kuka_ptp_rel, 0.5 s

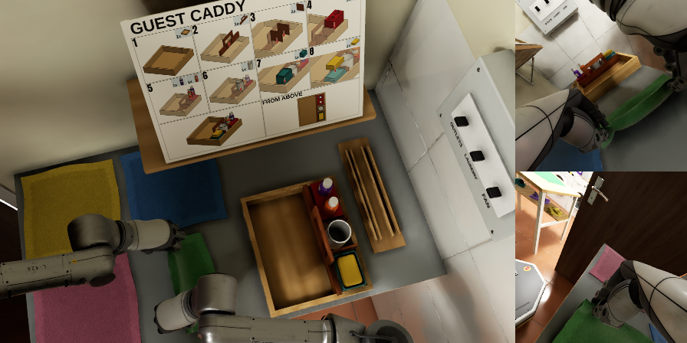R joints 57 27 -65 117 75 -68 -18, 442 96 927, 1 -2 -100, -35 94 -2, 0, tips 17 39 134, 25 54 136, 8 53 136, -11 51 132. L joints 86 62 -108 112 97 -14 -13, 611 158 927, 3 -8 -100, -35 93 -8, 1, tips 18 -47 132, 25 -64 135, 6 -64 135, -11 -59 131. Torso joints 773. Base. Camera 415 -76 2083, 34 3 -94, 11 -99 1

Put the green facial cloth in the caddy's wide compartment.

R: PTP_REL {A1 2.65, A2 6.21, A3 7.36, A4 3.97, A5 10.01, A6 -1.74, A7 -1.15}
R: SET_thumb({thumb_x 0.0, thumb_y 0.9, thumb_z 0.2})
L: PTP_REL {A1 8.00, A2 -1.65, A3 1.79, A4 0.67, A5 2.59, A6 -7.41, A7 5.73}
L: GRIP(0.0)
